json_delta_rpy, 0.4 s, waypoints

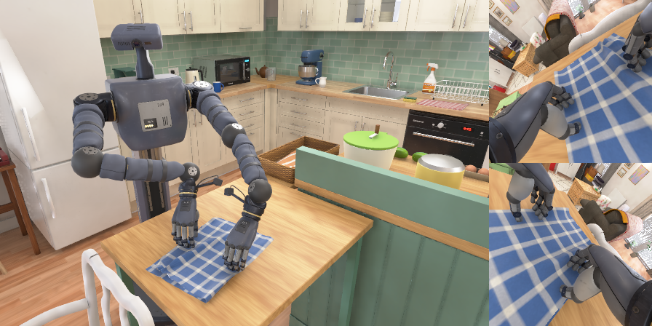R 535 -44 18, 4 4 -100, 79 -62 0, 40, tips 15 19 124, 21 74 125, 4 75 125, -13 75 121, -28 77 109. L 698 24 17, -5 -3 -100, -45 89 0, 40, tips 15 -19 124, 21 -74 125, 4 -74 125, -13 -75 122, -28 -76 109. Base. Camera 1395 -362 679, -78 48 -40, 53 85 -2

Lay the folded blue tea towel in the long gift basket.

{"right": {"position": {"x": 0.0, "y": 0.4, "z": -4.6}, "thumb": {"thumb_x": -0.2, "thumb_y": -0.5, "thumb_z": 0.8}, "index": {"index_x": 0.1, "index_y": 0.0, "index_z": -0.8}, "middle": {"middle_x": 0.0, "middle_y": 0.1, "middle_z": 0.0}, "ring": {"ring_x": 0.0, "ring_y": 0.1, "ring_z": 0.0}, "little": {"little_x": 0.1, "little_y": -0.4, "little_z": -0.1}}, "left": {"position": {"x": -1.0, "y": -0.6, "z": -5.4}, "rotation": {"roll": 0.0, "pitch": -0.1, "yaw": 0.0}, "grip": 0.42, "thumb": {"thumb_x": 0.1, "thumb_y": -0.5, "thumb_z": -0.1}, "index": {"index_x": 0.0, "index_y": -0.1, "index_z": 0.0}, "middle": {"middle_x": 0.0, "middle_y": -0.1, "middle_z": 0.0}, "ring": {"ring_x": 0.0, "ring_y": 0.7, "ring_z": 0.1}, "little": {"little_x": 0.0, "little_y": 0.7, "little_z": -0.1}}}
